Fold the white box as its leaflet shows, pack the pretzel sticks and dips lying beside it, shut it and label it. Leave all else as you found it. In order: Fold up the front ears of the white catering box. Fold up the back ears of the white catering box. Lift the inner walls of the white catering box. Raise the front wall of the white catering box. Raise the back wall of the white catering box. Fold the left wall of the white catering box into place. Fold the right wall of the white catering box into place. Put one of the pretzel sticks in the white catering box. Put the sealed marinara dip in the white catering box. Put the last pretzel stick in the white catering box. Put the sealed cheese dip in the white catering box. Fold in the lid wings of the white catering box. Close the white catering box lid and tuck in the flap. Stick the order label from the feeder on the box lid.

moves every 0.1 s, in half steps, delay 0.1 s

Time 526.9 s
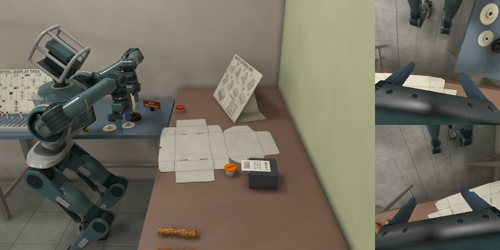C528 R424673567500600500512500599110e381632508 L423683640500600501511499599110e419638714

hold
R500496500 L500496500
R500486500e500486500 L500486500e500486500
R500472500e500470500 L500472500e500470500
R500458500e500458500 L500458500e500458500
R500450500e499454502 L500450500e498454499
R500448500e499454502 L500448500e498454499
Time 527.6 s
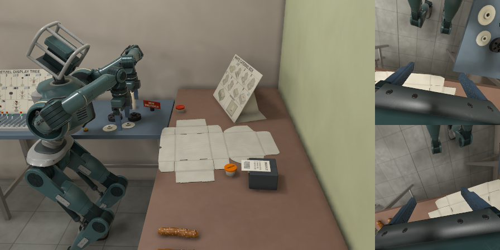C528 R424668567500600500512500599110e381627509 L423677640500600501511499599110e419633714

R500454500e500458500 L500454500e500458500
R500458500e501460498 L500458500e500460500
R500458500e500458500 L500458500e500458500
R500460500e500458500 L500458500e500458500
R500458500e500458500 L500458500e500458500
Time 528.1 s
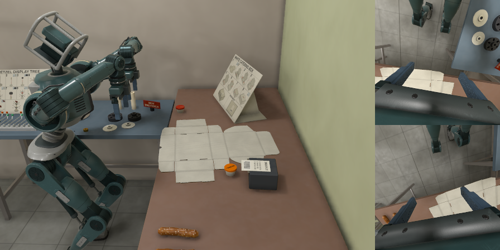C528 R424655567500600500512500599110e381615509 L423665640500600501511499599110e419621714

R500460500e500460500 L500460500e500458500
R500462500e500460500 L500462500e500460500
R500460500e500460500 L500460500e500460500
R500460500e500460500 L500462500e500462500
R500462500e500462500 L500464500e500462500
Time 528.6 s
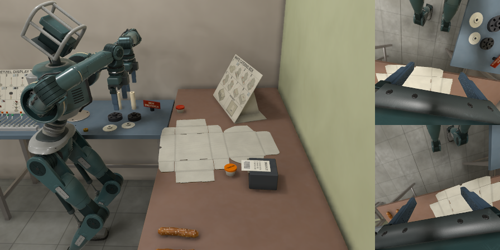C528 R424645567500600500512500599110e381604509 L423654640500600501511499599110e419610714

R500470500e501464498 L500470500e502464501
R500484500e502474497 L500482500e502476501
hold
hold
hold
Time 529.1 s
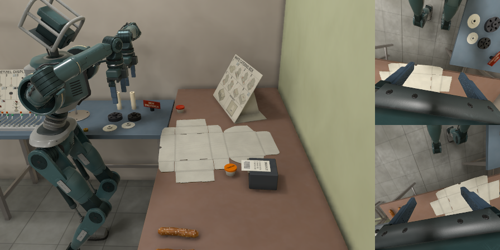C528 R424639567500600500512500599110e381597508 L423648640500600501511499599110e419603714

hold
L500500500
B504498502
B513492508
B525484516
B537477523
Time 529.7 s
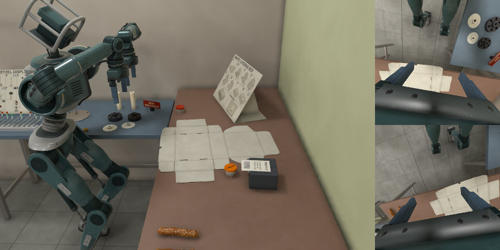C528 R428638567500600500510500599110e388597506 L425648640500600500509500600110e421603712

B546471528
B550469530
B551468531
B548471529
B541475526
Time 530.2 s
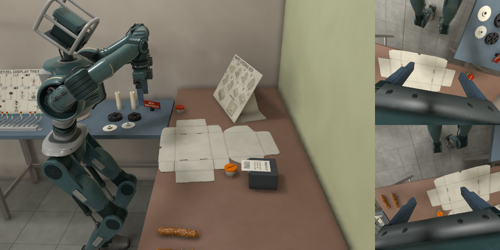C528 R453639560500600500501500600110e416597496 L444648632500600501500499600110e432603705

B530482519
L496498502 B518489511
hold
hold
hold
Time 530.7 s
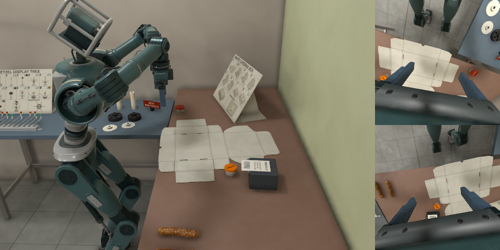C528 R470639557499600501495499600110e437597491 L457648628499600501494499600110e441603700

hold
hold
hold
hold
R499546490502500501460 L507540523498500499460
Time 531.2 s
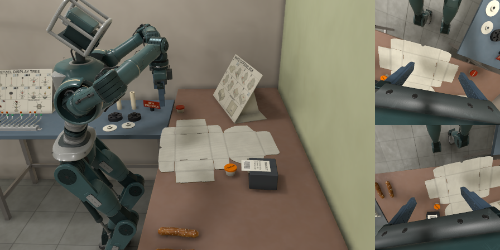C528 R469639557500600500495500600110e436597492 L456648629500600501495499600110e440603701

R500594481503500499460 L514582549497500501460
R501620477503502499460e494554465 L519604562497502501460
R501618477503502499460e493550470 L519602562496502500460
R499616476504500500460e493548474 L516600560497502498460
R501614477504500500460 L516598560498502499460
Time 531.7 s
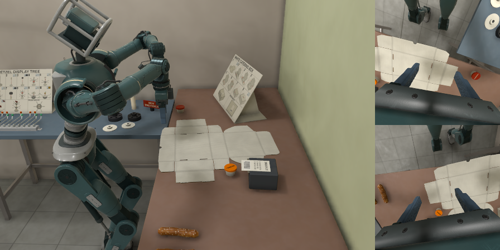C528 R470660553500600502496498600079e436607485 L460667640499600498495502600082e436616711

R502616475503500499460 L516600560498500499460
R502616475503500499460 L518600561497500498460e457542537
R501616477503502499460 L516600560497502498460
R500612478503502499460 L517598556497502501460
R499612483503502499466e506538499 L513604546497500501462
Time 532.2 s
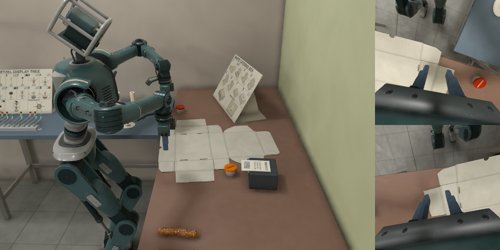C528 R470690546500600505497495600034e434620480 L464693655500600495497505600037e426628721

R502606489 L509602530498500499500
R500600496 L505598515
R499590497 L502588504
R500568500 L500568500
R500540500 L500540500
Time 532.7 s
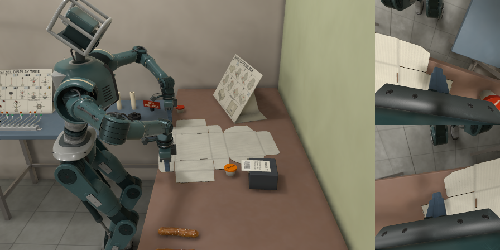C528 R470718544500600506498494600000e438631481 L466719662500600494497506600000e424638722

R500518500 L500518500
hold
hold
R500504519 L500508478
R501502536 L499502457
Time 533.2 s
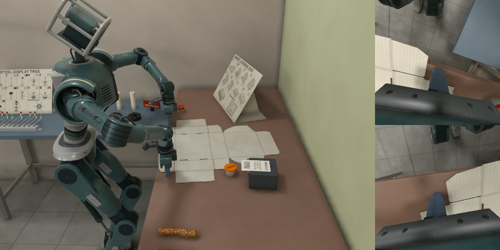C528 R469722544501600506497494600000e439633482 L466723662500600494497506600000e425640722

R501498536 L500498455
R501492517 L501492477
R500476512 L500476486
R499458516e500476500 L500456481e500494500
R498440529 L501440469e510474495
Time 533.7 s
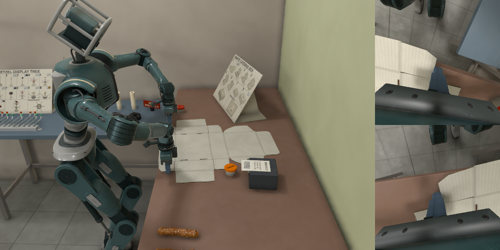C528 R470720548500600504498496600000e442631485 L466720657500600496497504600000e428640719

R498432544 L500432455e523464486
R496436562504498500500 L502436435e536472473
R496450576 L501448420e545486463
R494470587506498502500 L501470410493502500500e552496452
R495494589509500501500 L502492408490500501500e549504453
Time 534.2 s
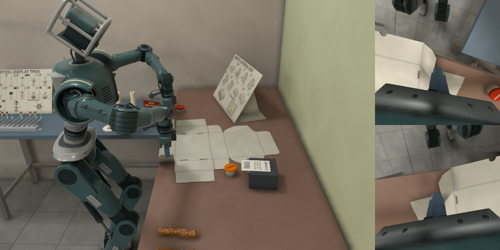C528 R469704561500600505497495600000e448623493 L466704644501600495497505600000e437633712

R493518588516500501500 L502518411483500501500
R495540582522498502500 L501540417476500501500
R495558568529498502500 L502558435471500501500
R498558556535500501500 L501558446468500498500
R498560529532500502500 L501560472471500498500
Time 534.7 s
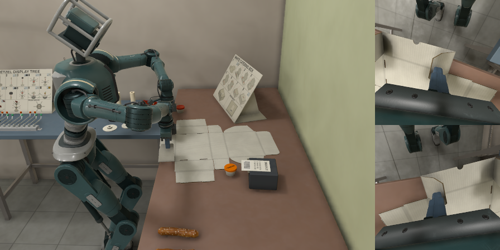C528 R469709580499598521497479598000e454630500 L467710625500598479497521598000e443640706

R495556511523500501500 L496556495475500498500
R472536510512500500500e493526493 L473538516
R447516520504500500500e502510504 L448516526
R452508519 L454508520
L476506511
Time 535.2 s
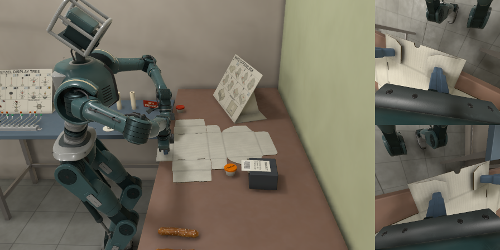C528 R464720586500593537497463593000e452639498 L462720624502593462497538593000e436648712

R492506502
L493506503
R493500503 L494500501
R497462501493500503500 L498462499508502503500
R505422496487500501500 L508420498512502503500
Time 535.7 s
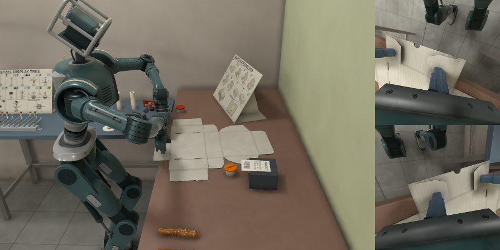C528 R462719587500593537497463593000e453639498 L460720625502593462497538592000e434648713

R526404488484502499500 L527402503516502501500e528438487
R545420479484502499500 L542418515516502501500
R569454466484500499500 L568454532516500501500
R590484456486500500500e501476503 L586484548516500501500
R596508447486500500500e502494504 L591508558513500501500
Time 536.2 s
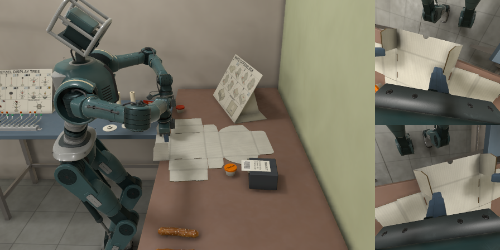C528 R470701582500597525498475597000e453628499 L468702628501597474498526597000e439636710

R594520442488500500500e502506501 L589520564512500500500
R588528440491500499500e502512501 L586530567510500499500
R589530438491500499500 L586532567510500499500
R589534438489500498500 L583534567510500499500
R588532440489500498500 L582532565510500499500
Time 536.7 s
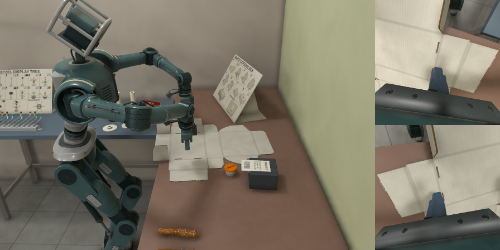C528 R494706567499599516498484599000e454629500 L491707644500599484498516599000e442637707

R587532439491500499500 L581532566510500499500
R587532439492500497500 L581534566508500498500
R581536445492500497500 L575538560507500500500
R568538453492500497500 L565542551507498500500
R543544470 L540546530
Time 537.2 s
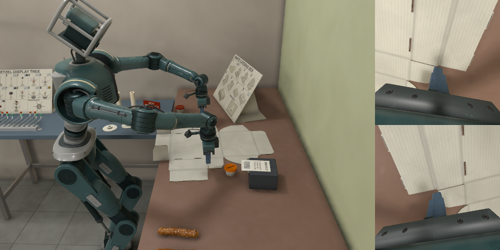C528 R515715551499600508498492600000e458635506 L512715661499600492498508600000e448642698

R519544489 L517546514
R503530499 L503530502
hold
R500504500 L500508500
hold
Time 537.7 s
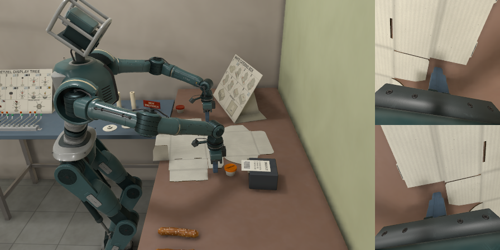C528 R521723547500600506498494600000e460641511 L518723665500600494498506600000e450646693

R501504503 L500508496
R496504517 L500506481
R494502532 L501502465
R494498532 L501498465
R496492517 L501492484
R497476512 L500476488
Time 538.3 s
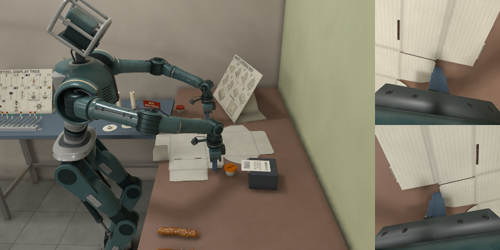C528 R520723551500600505498495600000e460640512 L518723661500600495498505600000e451646691

R498458518 L500458481498502499500
R498442529 L501442469
R498434544e509462513 L501434453
R497438564 L502436435
R495448578 L501448420
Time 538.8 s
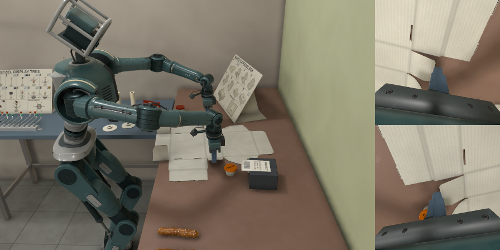C528 R520712554500600505498495600000e461634513 L518712658500600496498504600000e452641692

R495470589504500500500 L502470408493500500500
R494494591508500503500 L500492407490500501500
R494518591515498503500 L502518408484500499500
R495540582522498502500 L501540417478500500500
R493562569529500502500 L501560432471500501500
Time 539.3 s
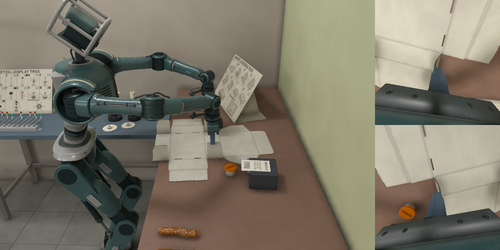C528 R520703575501599511498489599000e464631523 L518703637501599488498512599000e456638683

R495576549531500503500 L501574453468500501500
R496582521528500504500 L500580481472500499500
R501556510523500501500 L501558491478500498500
R500534500513500499500 L499534502487500499500
R501514498
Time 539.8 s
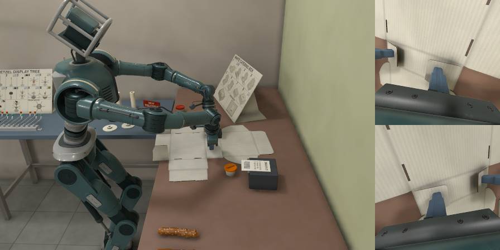C528 R519719587499593536499464593000e463646523 L518719625501593464498536593000e454651681

R501504498500500500500
hold
R501496498 L500496500502500501500e503488499
R498458499493500500500 L500458500507500500500
R495418497487500499500 L496416500513500501500
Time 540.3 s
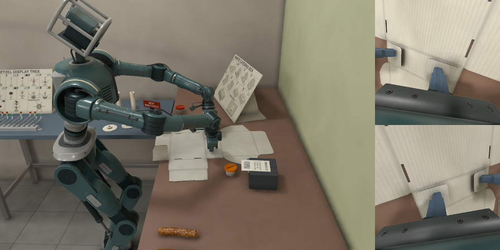C528 R519717586499593536499464593000e463645522 L518717626501593464498536593000e455649682

R478406490484500499500e501424479 L477404509516500501500
R457424477483500501500e494432465 L455424521517500499500
R434460458483500501500 L433460538516500501500
R421488442486500500500 L419486552516500501500
R432512421487500501500 L430510576513500501500
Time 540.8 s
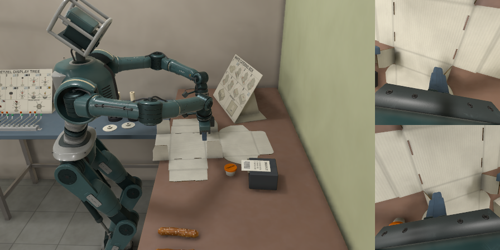C528 R509702581500597523498477597000e462632515 L508701631501597476498524597000e453639691

R455524407490500501500 L452522590511500502500
R472530396490500501500 L467532603509500501500
R477532395492500502500e461502439 L472532603509502501500
R477532395490500501500e458500442 L472532603509500501500
R479530396491500499500e456500446 L472532603509500501500
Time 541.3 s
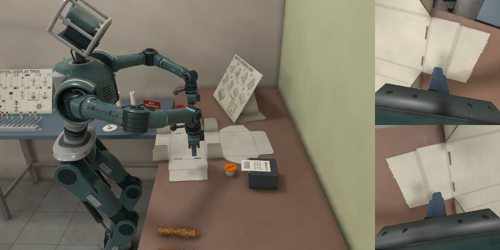C528 R498708556500599515498485599000e452630497 L496707656500599485499515599000e441638709

R479532396491500499500 L474532604509500501500e450496544
R479532396492500502500 L473532601509500501500
R481534404492500502500 L477534595509500501500
R484542421493500500500 L478542579507500500500
R490548453 L488546549
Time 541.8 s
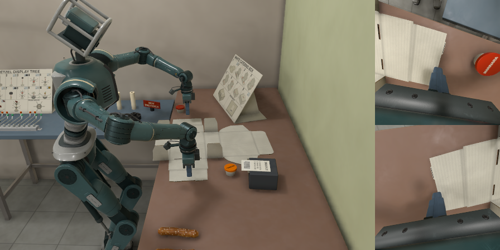C528 R492716530500600507498493600000e440631484 L490716681500600492498508600000e428638719

R496544483 L495546518
R499530497 L501532503502500501500
hold
hold
R500506522 L501504477
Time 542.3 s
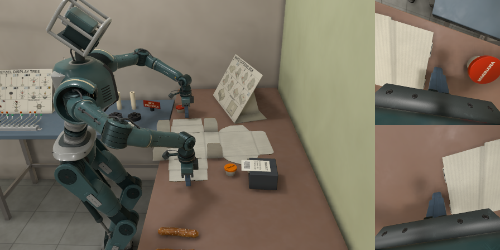C528 R491723526500600506498494600000e439634482 L489723685500600494498506600000e427641720

R501502539 L502502461
R500498540 L502498461
R500492522 L501492479
R500476512 L500476486
R500456519 L501456479
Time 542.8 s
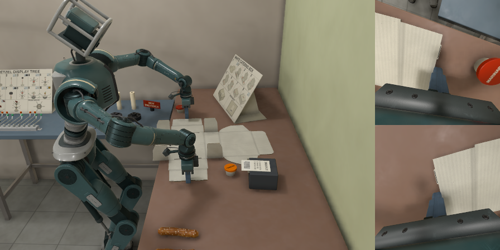C528 R491721530500600505499495600000e441634484 L489721681500600495498505600000e428641719

R500440533 L501440465
R499434549 L501432451
R497440567 L501440432496502500500
R497452574503498499500 L503452426
R499458547497498501500 L502458452503502499500e521478485
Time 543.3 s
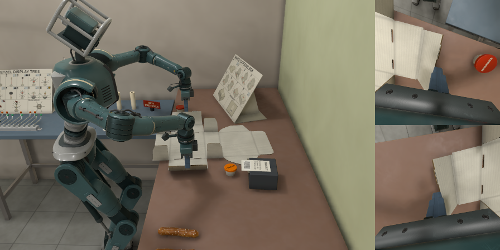C528 R491706539500600505499495600000e442629485 L489707672500600495498505600000e430636719

R499460509490500501500 L501460491509500501500e510474495
R501468491 L500468507507500500500
R499484494
hold
L500500500
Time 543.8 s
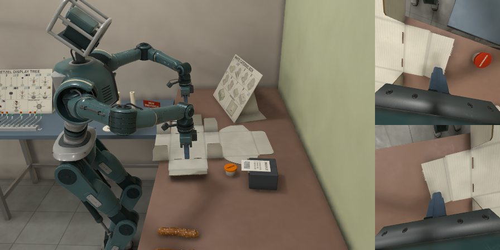C528 R491700542500600500499500600000e444625488 L489700669500600500498500600000e432632717

R496500500500502500540 L499500494500496500540
R466500497500518500540e484494485 L500504467500474500500
R434500491500536500540e470492473 L501508436500452500500
R417500489500546500540 L498510418500440500500
R413500492499548502540 L496510417500436500500
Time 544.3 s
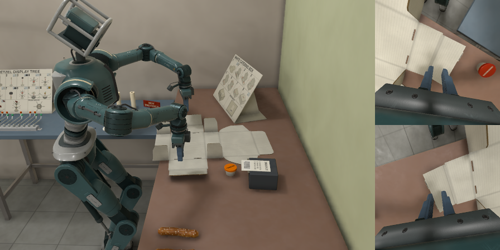C528 R482700541500600500515500599026e440624484 L489701661500600500476500597026e436632714

R413500494499548502540 L496510417499434502500
R414502497499548502500 L500510419499434502500
R414504504501546503500 L500514419500436500500
R415508514500546504500 L500518419500436500500
R419512526498544511500e505504503 L499528421498436499500
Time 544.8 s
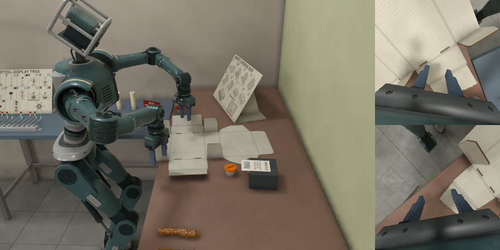C528 R460700541500600500555500584070e430626476 L488704639500600501426499568040e446635702

R424514537496542517500e529498518 L499536423498436499500
R428516546496540521500 L499548423499436502500
R430518553495538526500 L503552426500436500500
R442520558496536521500 L501556439500446500500
R457520563494534513500 L502554461498458499500
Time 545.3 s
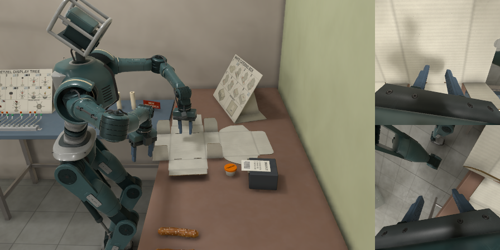C528 R441704552483599499580515559070e437627481 L488715620500600501402500518040e455642686

R476518570494532501500e566508568 L500550481498472499500
R493518574496528495500 L500544493498482499500
R499512549499518494500 L500528500500490500500
R503506518
hold
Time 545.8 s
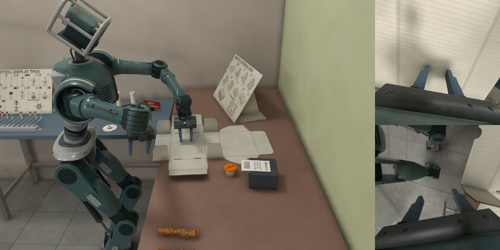C528 R437708568483598499591516539070e452630497 L488722616500600500400500499040e456647680

hold
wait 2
R504500500
R507500500
hold
hold
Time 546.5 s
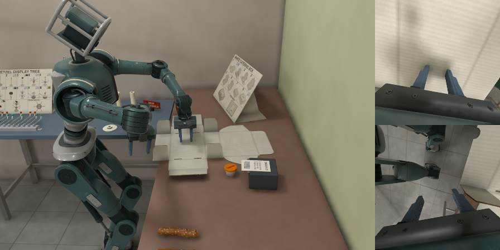C528 R437708567483599500591516539070e452630497 L488722616500600501400500499040e456647680

hold
R519496500
R536490499498500499500
R549478501499500494500
R553468503501500491500
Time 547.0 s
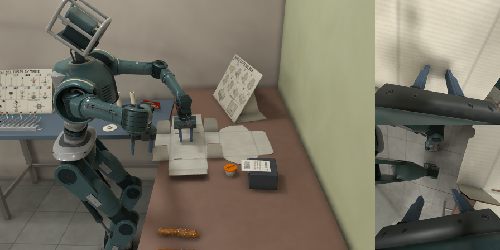C528 R441707567483599500591516539070e452629497 L488722616500600501400500499040e456647680

R563468502500500488500
R575476501500502486500
R584488502500502486500e503484507
R590504501500502486500e505490510
R588522500499500487500 Le500504500
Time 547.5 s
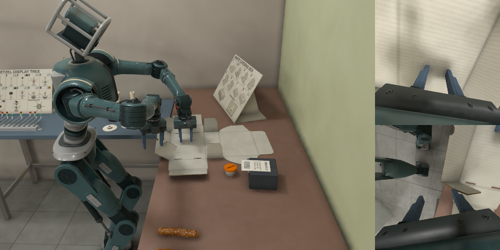C528 R455699568493600500592507539068e452624497 L488722616500600500400500499040e456647680

R577532499499500490500
R547530497
hold
R502514497
hold
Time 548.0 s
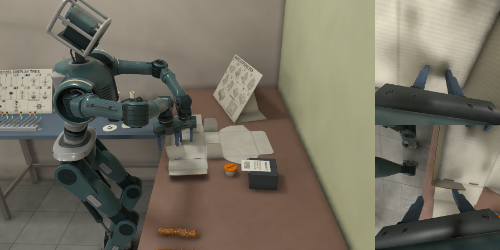C528 R471702568501600501592498539071e453625499 L488722616500600500400500499040e456646680

R499512497498498503500 L498520499
R500512493498486503500 L493492500
R503510488498474503500 L487458499
R503510485495466504500 L487426499
R500510486495464504500 L486416500
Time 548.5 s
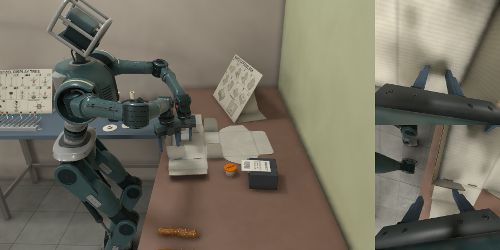C528 R472702567502600501588498547071e452625498 L487719616500600500400500498040e456645681

R501510487498464503500 L480420501
R504512486498464503500 L473426504
R504512486498464503500 L454444509
R506510487495464504500 L435470513
R505510489495464504500 L424492515
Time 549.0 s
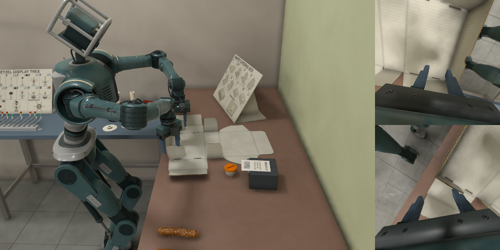C528 R474702564502600501569498572071e451625496 L480700617500600500400500498040e455635687

R505510489496466502500 L426506515
R503512492498478503500 L454524509
R499512494 L483540504
L503548502
L509546501
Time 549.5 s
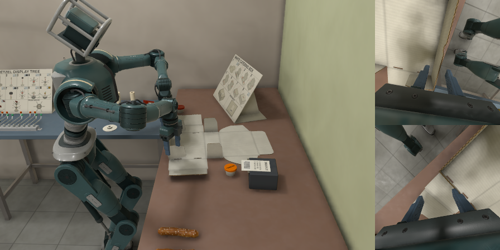C528 R476702563501600501552498585071e451626495 L466702620500600500400500498040e452636692

L507530500
hold
hold
hold
L500500500500500500460
hold
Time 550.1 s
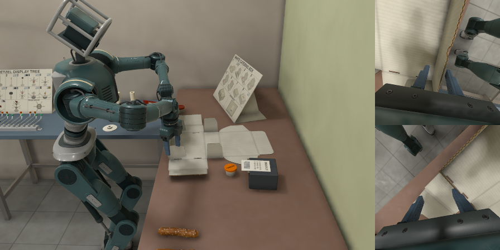C528 R476702563501600501552498585071e451626495 L467709620500600500400500498040e452639692

L503500499
hold
hold
hold
hold
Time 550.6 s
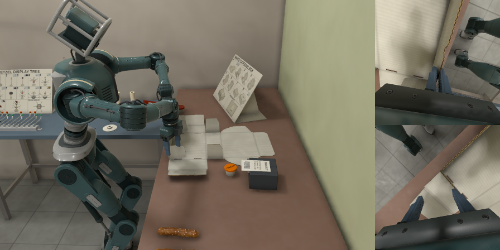C528 R476702563502600501552498585071e451626495 L467709620500600500400500499006e452639692

hold
hold
hold
L500502500
L502502501
R513488501499502497500 L502508501
